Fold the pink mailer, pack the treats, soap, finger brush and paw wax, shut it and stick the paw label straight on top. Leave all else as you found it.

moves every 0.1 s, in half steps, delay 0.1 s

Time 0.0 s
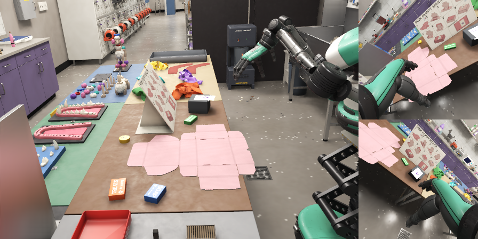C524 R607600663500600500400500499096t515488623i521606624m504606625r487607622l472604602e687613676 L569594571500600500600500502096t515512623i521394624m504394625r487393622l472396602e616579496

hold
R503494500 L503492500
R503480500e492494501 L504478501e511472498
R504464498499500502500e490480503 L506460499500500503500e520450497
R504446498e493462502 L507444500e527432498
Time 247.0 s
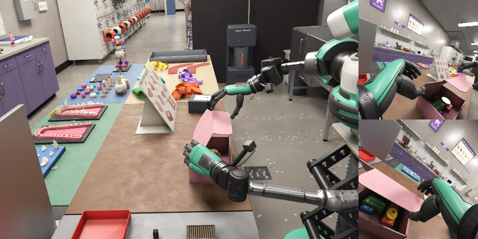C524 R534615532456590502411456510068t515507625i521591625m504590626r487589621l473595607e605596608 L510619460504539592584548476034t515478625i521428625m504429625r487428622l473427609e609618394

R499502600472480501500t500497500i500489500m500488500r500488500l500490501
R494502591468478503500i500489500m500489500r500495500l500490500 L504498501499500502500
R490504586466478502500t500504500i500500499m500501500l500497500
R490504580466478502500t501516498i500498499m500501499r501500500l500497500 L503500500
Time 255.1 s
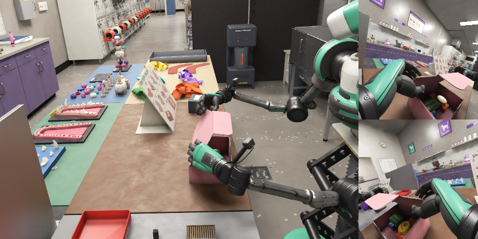C524 R522627555484539409411454496027t515526624i521568625m504568625r487568621l473571609e630642586 L513626474504539592586546477025t515472625i521431626m504433625r487433622l473431609e612641422

Rt500503500m500495500r500495500l500495500 Lt500495500m500505500r500506500l500505500
Ri500496500m500495500r500495500l500495500 Lt500495500i500507500m500505500r500506500l500505500
Rt500503500i500496500m500495500r500495500l500495500 Lt500495500i500507500m500505500r500506500l500505500
Rt500503500i500496500m500495500r500495500l500495500 Lt500494500i500507500m500505500r500506500l500505500
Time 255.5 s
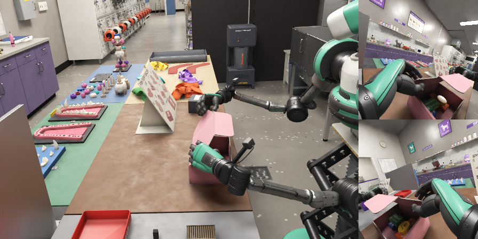C524 R522627555484539409411454496020t515529624i521564625m504563625r487562621l473566609e630642586 L513626474504539592586546477014t515467625i521438626m504438625r487439622l473436609e612641422

Rt500503500i500496500m500495500r500495500l500495500 Lt500494500i500507500m500505500r500506499l500505500
Rt500504500i500496500m500495500r500495500l500495500 Lt500499499i500507499m500505500r500501499l500505500
Rt500504500i500496500m500495500r500495500l500495500 Lm500506500l500505500
Rt500504500i500496500m500495500r500495500l500495500 Lt500494498m500501499r500502499l500507500
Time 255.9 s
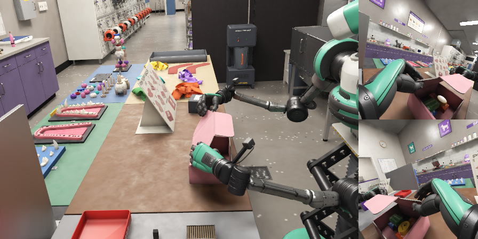C524 R522627555484539409411454496011t515532624i521559625m504557625r487556622l473559609e630642586 L513626474504539592586546477003t515463625i521446626m504444625r487444622l473442609e612641422

Rt500504500i500496500m500496500l500496500 Lt501487497i499503499r500501499l500506500
Rt500499500i500496500r500500499 Lt501481495i499506498m501501498r500502499
Ri500495500m500499500 Lt502482494i499507497m501503498
R500500500t500504499i500499500m500499499r500498499l500496500 Li499509496m501505498r501503499
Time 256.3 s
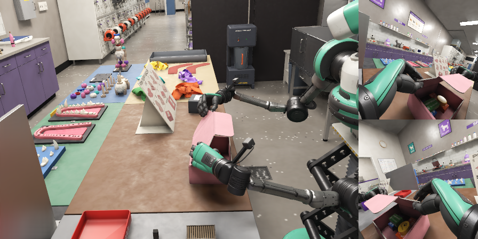C524 R522627555484539409411454496004t515534625i521555625m504552626r487553622l473554610e630642586 L513626474504539592586546477000t515462625i521448626m503445625r487443622l473449609e612641422

Rt501511497i500498498m500497498r500499500
Rt501516496i500496498m500496498 L500500500
Ri500496498m500495498r501498499 Lt502485495
Rt501513496r501497499
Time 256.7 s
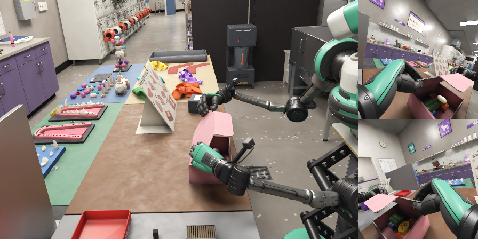C524 R522627555484539409411454496000t515536624i521551624m504552625r487553622l473550610e630642586 L513626474504539592586546477000t515460625i521448626m504445625r487443622l473450609e612641422

Ri499496498m501493497
hold
hold
Re502494511
Re506484535
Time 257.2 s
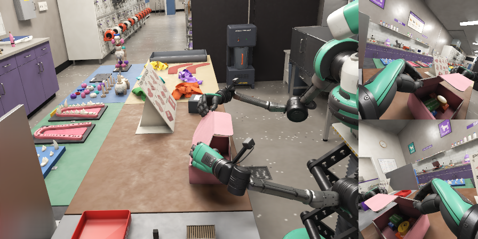C524 R522627555484539409411454496000t515537624i520550624m505552626r487553622l473550610e630642586 L513626474504539592586546477000t515460625i521448626m504445625r488443622l473450609e612641422

R501500498e510474553
Re511470558
Re509466554
R501500498498502496500e511470548 L502500501500496497500
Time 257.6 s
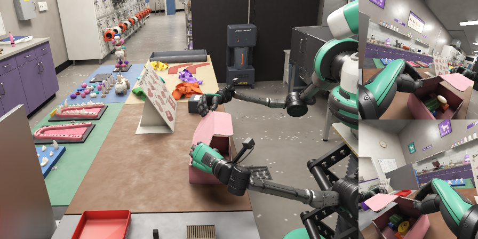C524 R522627555484539409412454496000t515537624i520550624m505552626r488553622l473550610e632638595 L513626474504539592586546477000t515460625i521448626m504445625r488444621l473450609e612641422

R504502495494512488500e524480538 L503502502502486487500
R506504495489524479500 L508504503506476479500
R509504492485530476500 L509504504508470476500
R507504490485530476500t501514495i500498499r501496498 L511504506509470474500
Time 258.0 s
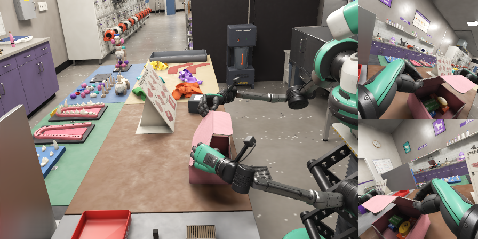C524 R522627555479537410409460505000t515537624i520550624m505552626r487553622l473550610e636633603 L513626474499537593590540485000t515460625i521448625m504445625r488443622l473450609e616642421

R507504488487530478500 L511502508509468474500e546516499
R508504486489530479500e520442556 L510500510509470479500
R509504484491526483500e514456538 L509500512505474484500
R509498479491520488500e511496506 L508500516504478488500
